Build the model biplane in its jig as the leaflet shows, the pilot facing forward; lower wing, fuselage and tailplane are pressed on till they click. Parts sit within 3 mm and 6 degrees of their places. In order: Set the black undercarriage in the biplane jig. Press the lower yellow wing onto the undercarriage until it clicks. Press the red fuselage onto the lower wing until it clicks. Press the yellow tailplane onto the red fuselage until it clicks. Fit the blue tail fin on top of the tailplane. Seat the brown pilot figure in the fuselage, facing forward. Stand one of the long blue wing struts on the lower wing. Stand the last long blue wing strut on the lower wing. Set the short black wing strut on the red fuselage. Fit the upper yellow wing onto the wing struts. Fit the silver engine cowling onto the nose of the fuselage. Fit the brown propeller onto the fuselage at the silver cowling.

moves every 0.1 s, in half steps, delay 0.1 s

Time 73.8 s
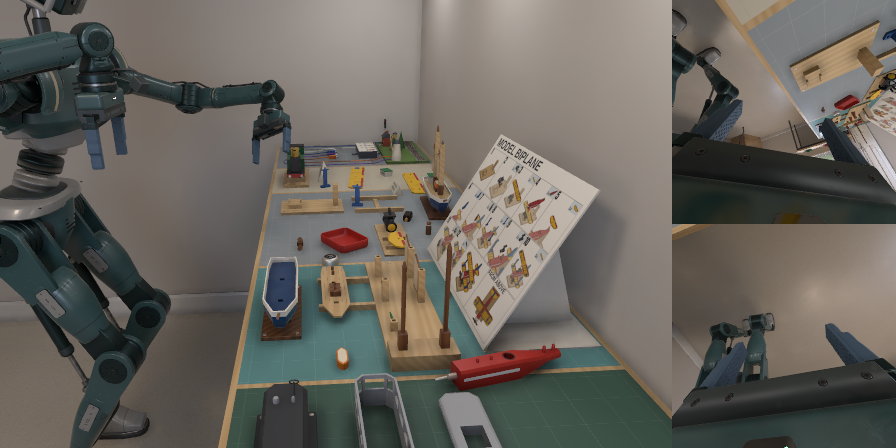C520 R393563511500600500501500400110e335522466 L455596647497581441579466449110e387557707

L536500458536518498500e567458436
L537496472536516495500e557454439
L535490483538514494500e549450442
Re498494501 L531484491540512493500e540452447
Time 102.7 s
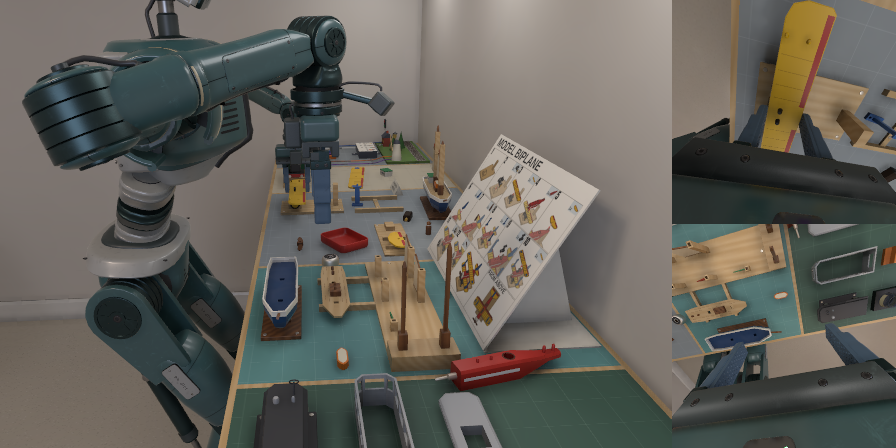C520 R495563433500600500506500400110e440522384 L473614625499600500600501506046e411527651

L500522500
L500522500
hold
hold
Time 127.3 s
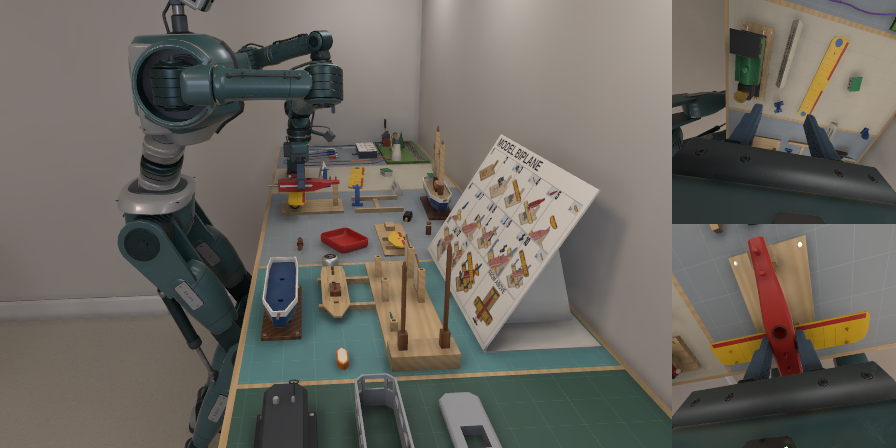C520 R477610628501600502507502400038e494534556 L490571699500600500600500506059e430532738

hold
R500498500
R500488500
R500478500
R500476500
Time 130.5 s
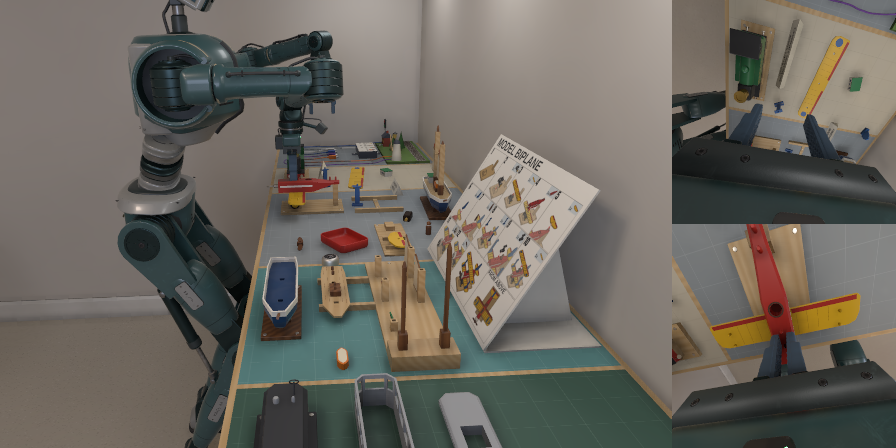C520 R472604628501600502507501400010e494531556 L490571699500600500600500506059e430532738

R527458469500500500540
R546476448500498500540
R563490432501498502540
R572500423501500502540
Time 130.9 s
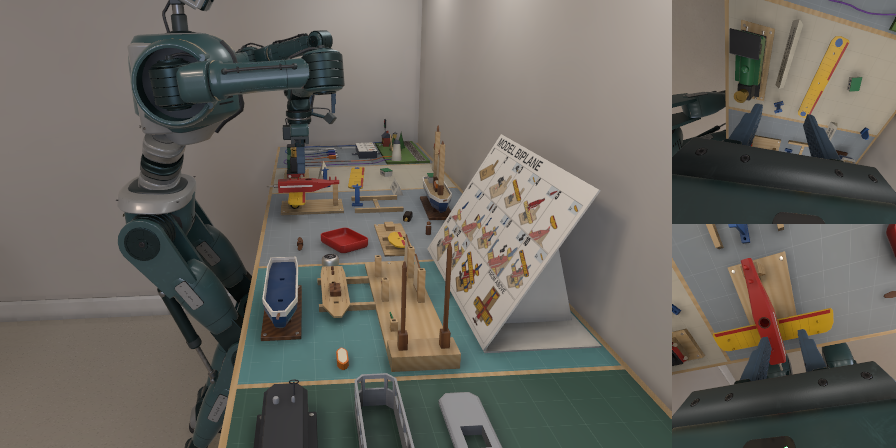C520 R479597619501600501507501400044e495526548 L490571699500600500600500506059e430532738

R572508420500500500540
R572512420498498501540e483502422
R573514421498498501540e481498432
R573516421
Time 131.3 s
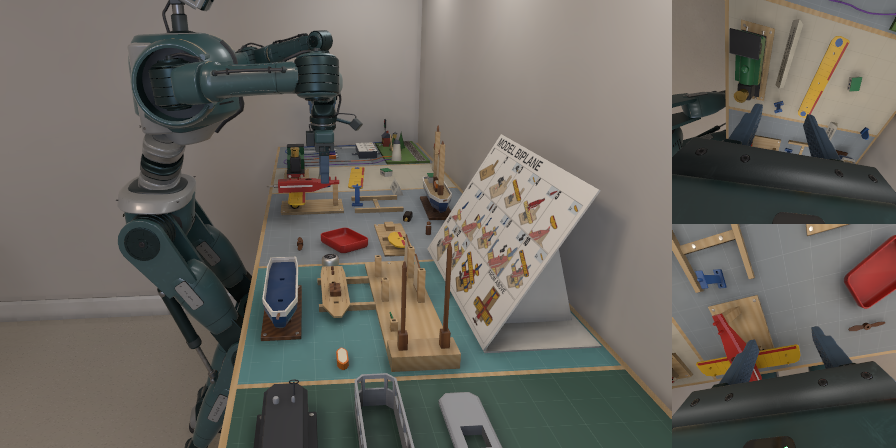C520 R498599599501600501508501400084e491526525 L490571699500600500600500506059e430532738

R572518423
R572520423500500500500
R572522423
R572526423
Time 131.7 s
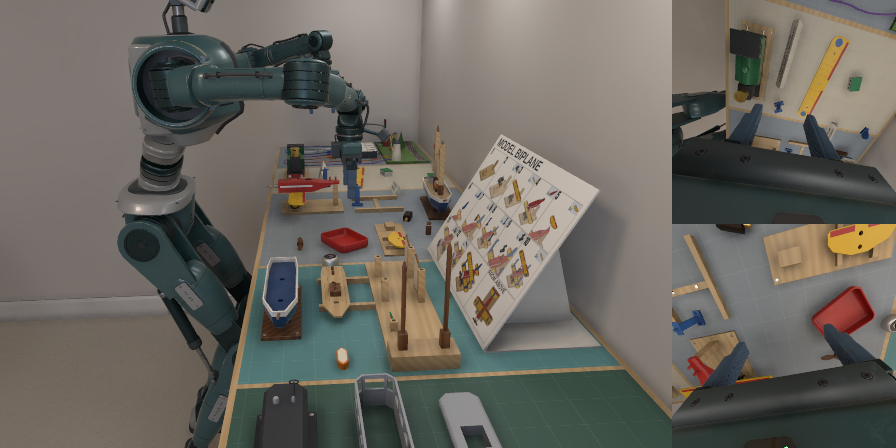C520 R512602584501600501508501400106e487528515 L490571698500600500600500506059e430532738

R573528424498498501500e489510478
R571530425e492508483
R570532427
R562536433
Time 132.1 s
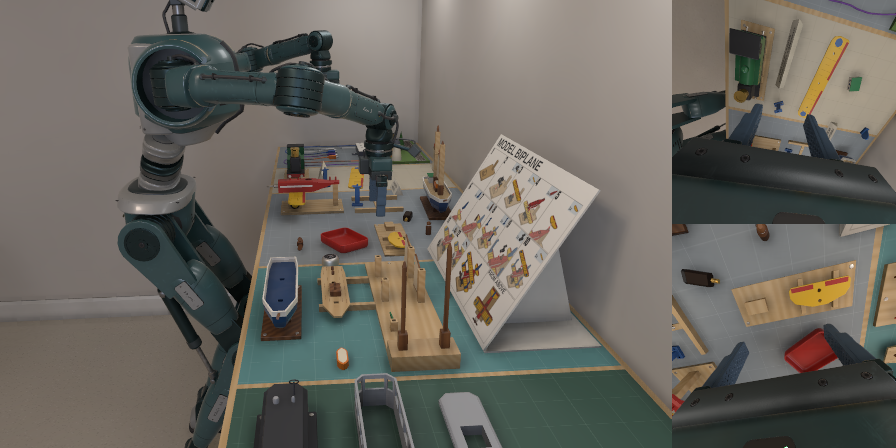C520 R528609567500600500509500400106e484531509 L490571699500600500600500506059e430532738

R550534444
R533530465
R518524484
R508512494
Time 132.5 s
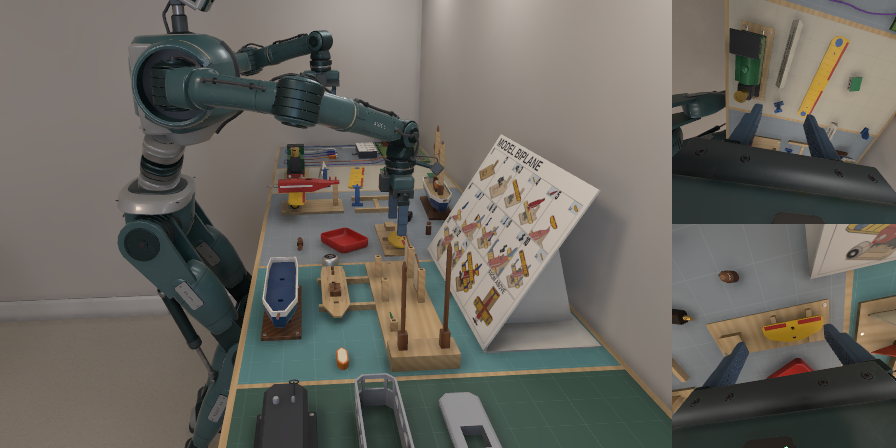C520 R538616557500600500509500400106e484537509 L490571698500600500600500506059e430532738

R502504499500500500500
R500500500
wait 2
R499506496
R497512490500502500500
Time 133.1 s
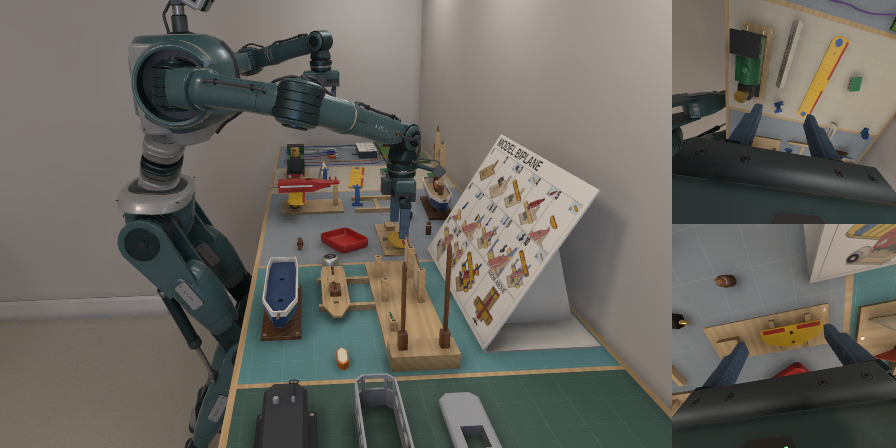C520 R539617556500600500509500400106e484537509 L490571699500600500600500506059e430532738

R498522487500504500500
R499528488
R500526493500502500500
R500518497
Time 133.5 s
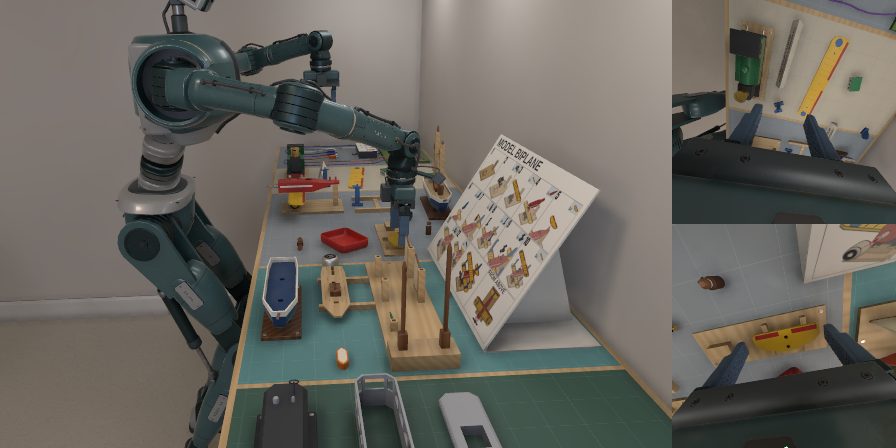C520 R538622554500600500508500400106e483540508 L490571698500600500600500506059e430532738

hold
hold
R500500500502500499478
hold
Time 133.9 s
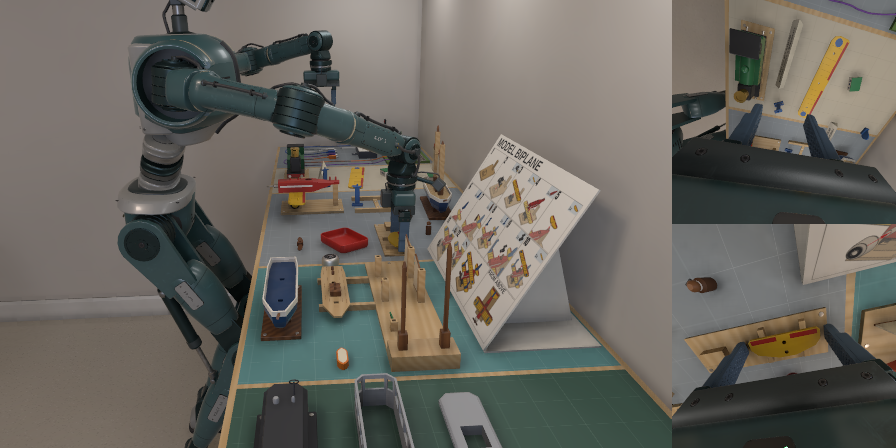C520 R538623554500600500507500400105e483540509 L490571699500600500600500506059e430532738

hold
hold
hold
hold
R500486500
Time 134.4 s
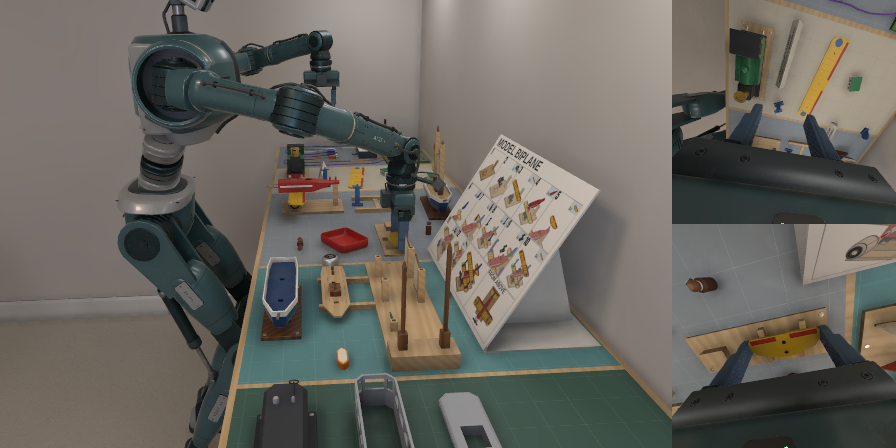C520 R538623554500600501507501400093e483540508 L490571699500600500600500506059e430532738

R500472503e499478496
R499456506
R494448512498500501500
R483448533
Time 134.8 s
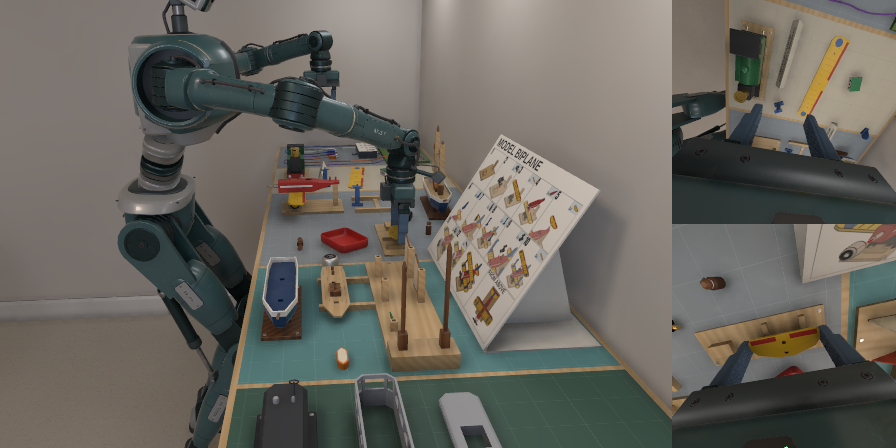C520 R538618554501600501507501400093e483537508 L490571699500600500600500506059e430532738

R472454559
R464462575
R460466583e520480530
R458472587e520478540
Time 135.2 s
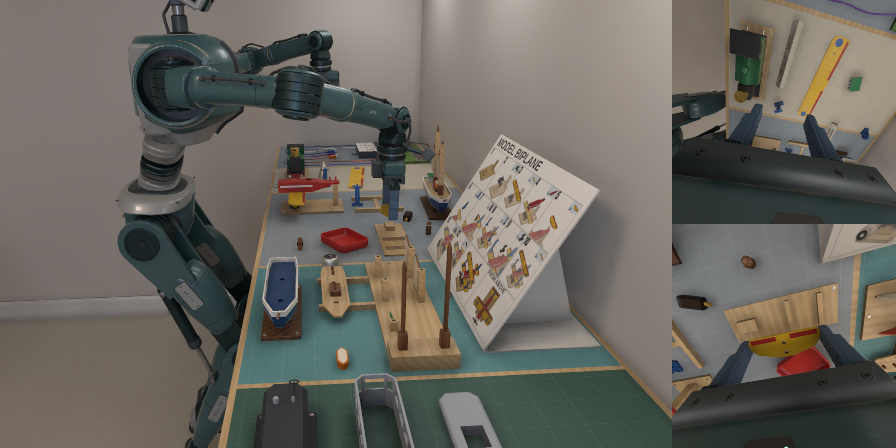C520 R531607568500600500507500400093e485531511 L490571699500600500600500506059e430532738

R458476590500500500500
R457480588498500501500
R458478590
R458484590500500500500
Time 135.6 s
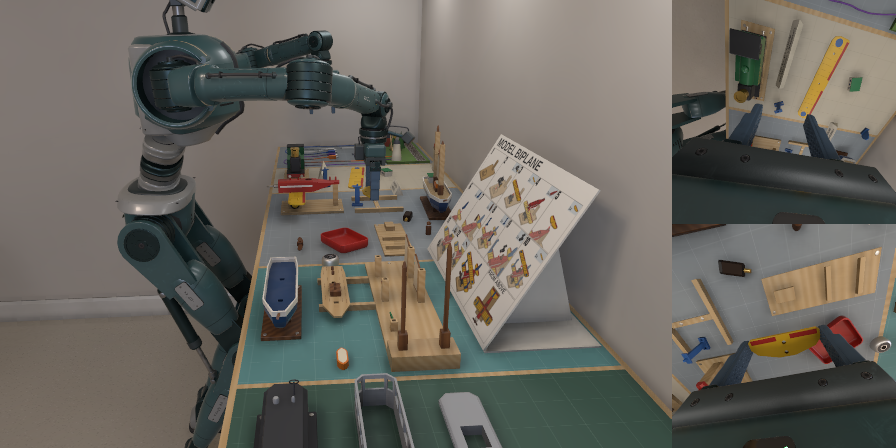C520 R522601587500600500507500400093e490528522 L490571699500600500600500506059e430532738

R458486590
R458488590500500500500e517494568
R456490591e514492575
R456494591e511494580
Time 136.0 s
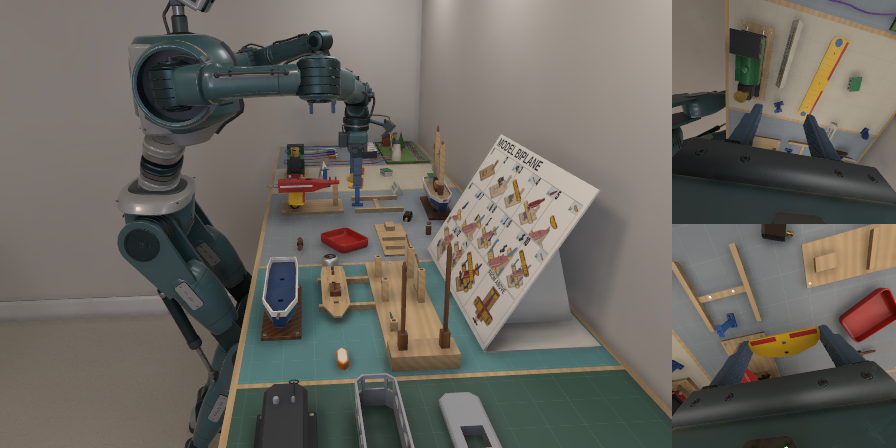C520 R512598607500600499507500400093e494527537 L491571698500600500600500506059e430532738

R459498589500500500500
R464504578
R468512564
R479516541
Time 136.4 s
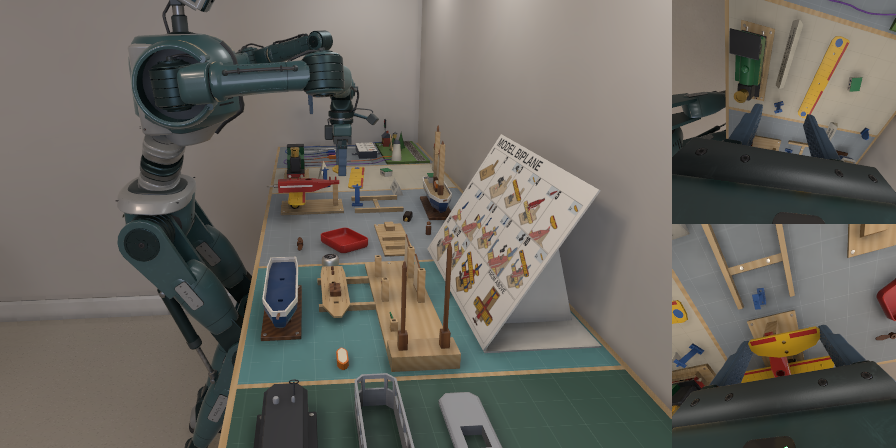C520 R503599626500600499507499400093e495528553 L490571699500600500600500506059e430532738

R491516522
R498510507
R498504501
hold
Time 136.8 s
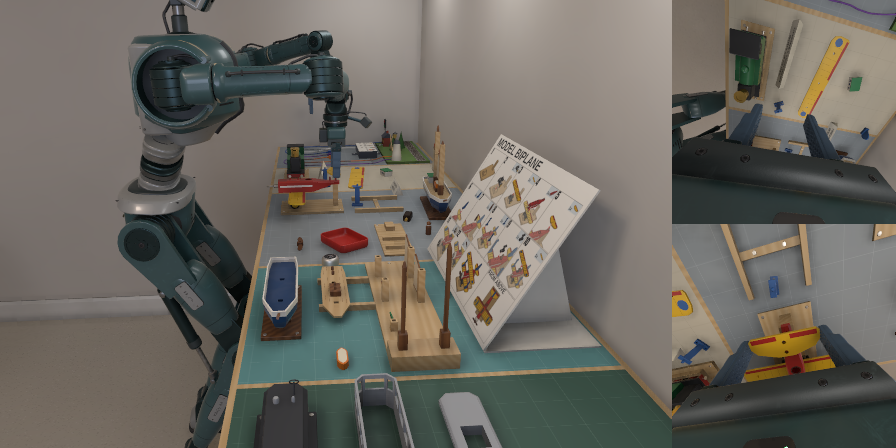C520 R501601630500600500507500400093e494530556 L491571698500600500600500506059e430532738

hold
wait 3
R500504497500500497500
R499506496
R499506496500500497500
